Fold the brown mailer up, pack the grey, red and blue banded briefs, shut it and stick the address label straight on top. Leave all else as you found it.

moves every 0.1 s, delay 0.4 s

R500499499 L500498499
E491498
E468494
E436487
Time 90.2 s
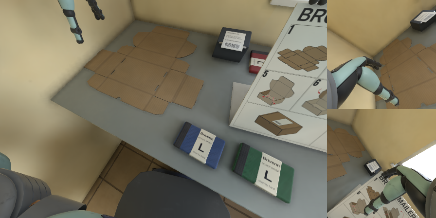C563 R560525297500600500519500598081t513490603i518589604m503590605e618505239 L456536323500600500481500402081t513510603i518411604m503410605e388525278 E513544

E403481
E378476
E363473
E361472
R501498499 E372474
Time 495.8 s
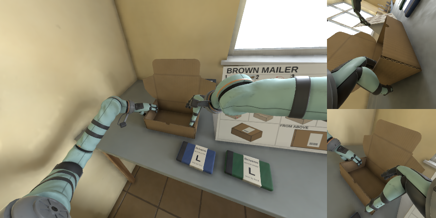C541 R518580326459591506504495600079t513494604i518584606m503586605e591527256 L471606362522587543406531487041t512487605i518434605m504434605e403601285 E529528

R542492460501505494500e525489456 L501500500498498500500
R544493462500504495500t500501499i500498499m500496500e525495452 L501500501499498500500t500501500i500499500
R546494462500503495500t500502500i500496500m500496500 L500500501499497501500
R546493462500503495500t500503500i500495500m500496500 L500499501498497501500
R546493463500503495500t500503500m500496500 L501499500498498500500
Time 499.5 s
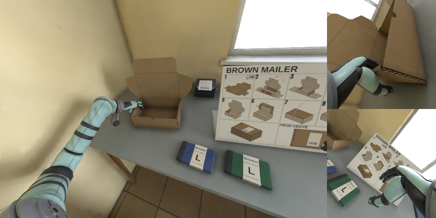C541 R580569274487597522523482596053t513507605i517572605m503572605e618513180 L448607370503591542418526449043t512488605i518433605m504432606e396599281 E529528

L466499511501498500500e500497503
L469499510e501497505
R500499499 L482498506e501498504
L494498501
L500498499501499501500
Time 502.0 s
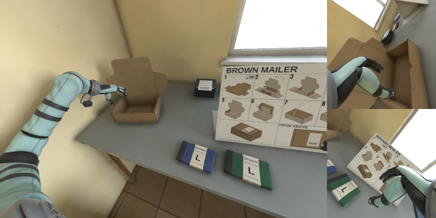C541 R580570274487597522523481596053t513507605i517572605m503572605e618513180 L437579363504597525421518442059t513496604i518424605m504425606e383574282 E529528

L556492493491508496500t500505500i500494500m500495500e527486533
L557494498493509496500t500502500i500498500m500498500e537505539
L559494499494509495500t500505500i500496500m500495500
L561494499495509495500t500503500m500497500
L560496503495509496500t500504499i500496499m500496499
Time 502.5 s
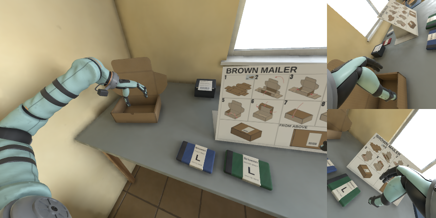C541 R580569274487597522523481596053t513507605i517572605m503572605e618513181 L466573350510599502417509446070t513502604i518419605m504419606e387555291 E529528

L559498508495509496500
L558500516496509497500t500502499m500497499
L556502522497508497500m500498500
L554503525497507497500t500502500i500497499m500498501
L550503524497506498500
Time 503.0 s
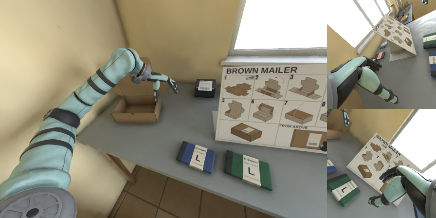C541 R580570274487597522523482596053t513507605i517572605m503572605e618513180 L501572352516598486408509461081t513508604i518414605m504413605e416561315 E529528

L531501513499504499500
L511499503
hold
hold
L499499499
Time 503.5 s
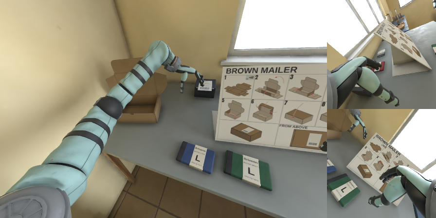C541 R580570274487597522523482596053t513507605i517572605m503572605e617513180 L526573364517596477404510472081t513511603i518412605m504410606e445561322 E529528

hold
Lt500501500i500498500
Lt500506498i500493497m500496498
Lt500513493i500485491m500489493
Lt498516490i500482488m500485490
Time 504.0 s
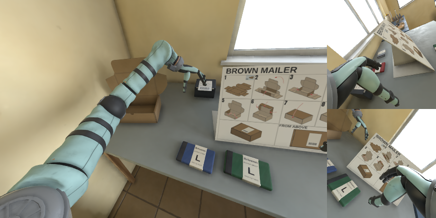C541 R580570274487597522523481596053t513507605i517572605m503572605e617513180 L527573365517596478404510472081t513511603i518411604m504410606e449560322 E529528

Lt499514489i500486489m500485489
Lt499509492i500492493m500489491
hold
hold
hold
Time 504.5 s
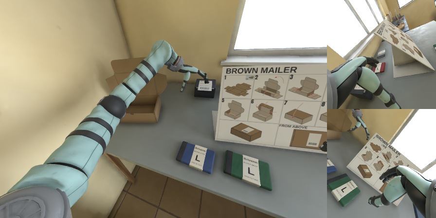C541 R580570274487597522523481596053t513507605i517572605m503572605e617513180 L527573365517596478404510472081t512525596i518395595m504398598e448561322 E529528

R499496498e502503502 L499500499t501500499
R499491498e505505501 Le504499498
R499487498e506503502 Lt501500499e505495495
R499485498e506501502 Le505491493
R500487498e506501503 L499498498e505490493
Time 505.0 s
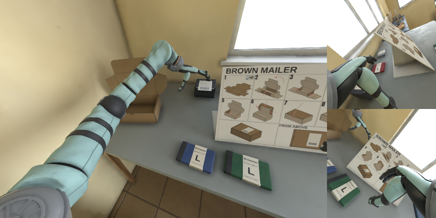C541 R580570274487597522523481596053t513507605i517572605m503572605e617513180 L527574365517596478404510472081t511531590i518390590m503390591e448561322 E529528

R500491500e506504504 Le505492495
Re506510506
hold
hold
hold
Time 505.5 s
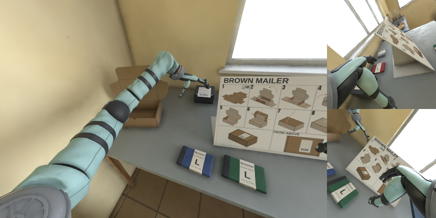C539 R582571278487597522523481596053t513507605i517572605m503572605e622523183 L529581368517596478404511473081t513531589i518390590m503390591e451565324 E529528

hold
hold
L497498499 B500500499
L495498499500499500500 B501500497
L492498499500498500500 B502501494
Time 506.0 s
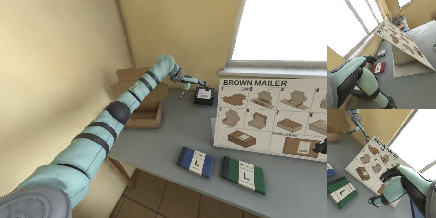C539 R582572278487597522523482596053t513507605i517572605m503572605e624526184 L530582369517596478404510473081t513531589i518390590m503390591e452565323 E529528

L490499499 B502501492
L486499499500498500500 B502502489
L483498498500497500500 B503502487
R499498499 L481498498499497500500 B504502485
L480498498499497500500 B504502483
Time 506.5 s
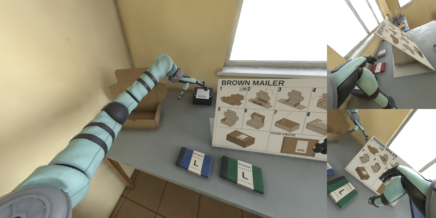C539 R582572278487597522523482596053t513507605i517572605m503572605e624526184 L527582369517596478405510471081t513531589i518390590m503390591e449566323 E529528

L478499498500496500500 B505503481
L476498497500496500500 B505503479
L474498497500496500500 B505503478
L473498496500496500500 B506503478
L473498495500496500500 B506503478
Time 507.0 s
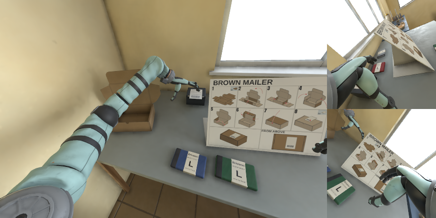C539 R582572278487597522523481596053t513507605i517572605m503572605e624526185 L518582368518596479407510466081t513531589i518390590m503390591e439567322 E529528

L474499495499496500500 B506503478
L475499495499496500500 B506503478
L475498495500496500500 B505503478
L476498494500496500500 B505503478
L477498493499496500500 B505503480
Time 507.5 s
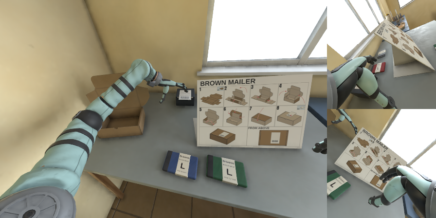C539 R582572278487597522523481596053t513507605i517572605m503572605e624526185 L504582366520596481410511458081t513531589i518390590m503390591e425568318 E529528

L479499494499497500500 B505502482
L481499495500497500500 B504502483
L484498495500497500500 B504502485
L486498494500498500500 B503502488
L489498496500499500500 B502501490
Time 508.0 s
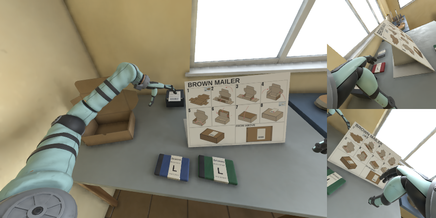C539 R582572278487597522523481596053t513507605i517572605m503572605e624526185 L491582364522596482414511451081t513531589i518390590m503390591e412567313 E529528

L492499497500499501500 B502501492
L495498497 B501501495
hold
hold
hold
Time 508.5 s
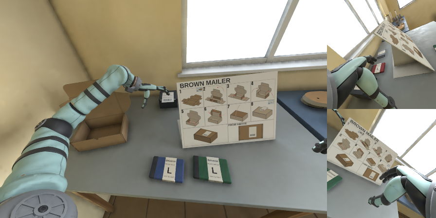C539 R582572278487597522523481596053t513507605i517572605m503572605e624526185 L483582362523596484416511447081t513531589i518390590m503390591e404565308 E529528

Le500495501
Le498488500
Le498487500
hold
hold
hold
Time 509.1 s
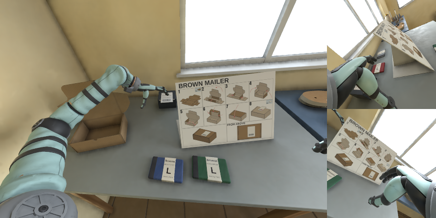C539 R582572278487597522523481596053t513507605i517572605m503572605e624526185 L482582361522596484416510447081t513531589i518390590m503390591e403564308 E529528

hold
Le505512502
Le508522503
Le512527504
Le514528504
hold
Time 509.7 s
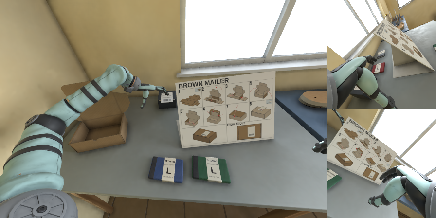C539 R582572279487597522523481596053t513507605i517572605m503572605e624526185 L482582361522596484416510447081t513531589i518390590m503390591e402560308 E529528

hold
Le504504501
hold
hold
hold
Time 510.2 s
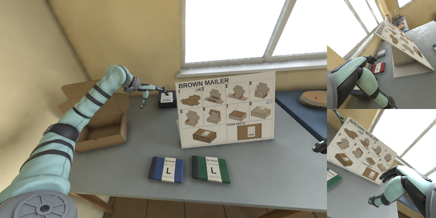C539 R582572278487597522523482596053t513507605i517572605m503572605e624526184 L482582361522596483416510447081t513531589i518390590m503390591e406572309 E529528

L499498499 B500500499
L497498498 B501500498
L496498497500499500500 B501501497
L496499497 B501501496
L494499497500499500500 B501501495
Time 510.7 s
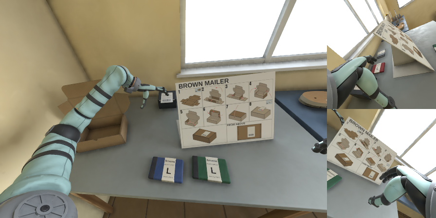C539 R582572279487597522523481596053t513507605i517572605m503572605e624526185 L482582361522596483416510447081t513531589i518390590m503390591e407573309 E529528

L493499497500499500500 B502501494
L492498496500499500500 B502501493
L491498496500498500500 B502501492
L489498495500498500500 B502501491
L488499494500498500500 B503502489
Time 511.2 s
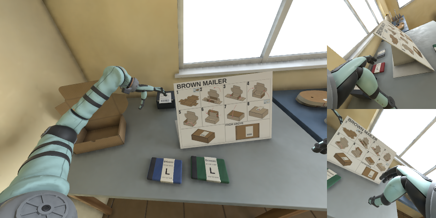C539 R582572279487597522523481596053t513507605i517572605m503572605e624526185 L480582360523596484417510445081t513531589i518390590m503390591e405573307 E529528

L487499494500498500500 B503502488
L486499495500497500500 B504502488
L486499493500497500500 B504502487
L484499492500497500500 B504502486
L483498492500497500500 B504503485
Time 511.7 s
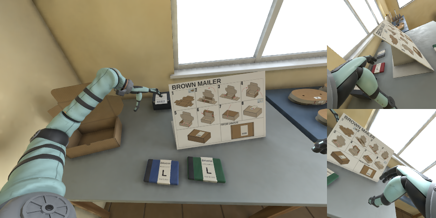C539 R582572279487597522523481595053t513507605i517572605m503572605e624526185 L474582358523596485419511442081t513531589i518390590m503390591e399572303 E529528

L483498491500497500500 B504503484
L482499491499497501500 B505503483
L481499490499497501500 B505503482
L481499489500497500500 B505503481
L481498488500497500500 B505503481
